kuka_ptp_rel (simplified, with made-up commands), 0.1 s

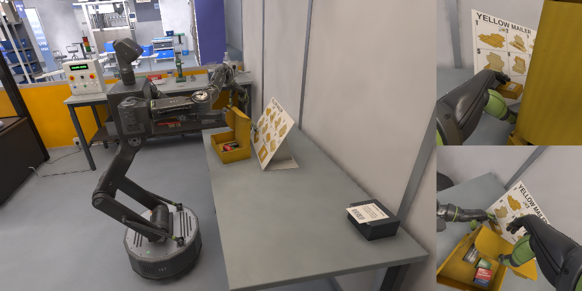R joints 89 0 -70 65 54 -92 49, 586 48 1049, -11 -10 -99, 98 13 -13, 60, tips 15 9 124, 24 84 126, 7 84 125, -10 40 67, -21 39 60. L joints 41 17 -27 50 105 -44 -31, 647 82 849, 4 -83 -56, -92 18 -34, 90, tips 15 6 125, 24 -99 125, 6 -99 125, -10 -40 66, -22 -39 60. Torso joints 415. Base. Camera 286 -1303 1530, 11 88 -47, 98 -16 -8

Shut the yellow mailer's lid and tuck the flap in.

R: PTP_REL {A1 -0.04, A2 0.29, A3 0.06, A4 0.45, A5 0.03, A6 -0.16, A7 0.08}
R: GRIP(60.6)
L: PTP_REL {A1 -0.20, A2 0.21, A3 -0.07, A4 0.55, A5 -0.12, A6 0.11, A7 0.38}
